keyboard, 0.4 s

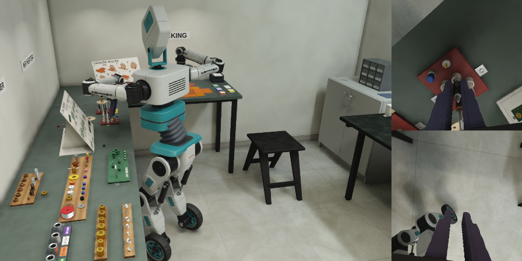R -99 717 2504, 2 100 -8, 97 0 23, 19. L -563 834 2222, -24 97 7, -29 0 -96, 14. Base. Camera 899, 0 39 92, 100 -1 0

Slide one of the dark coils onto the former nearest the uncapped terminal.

L> f7 z5
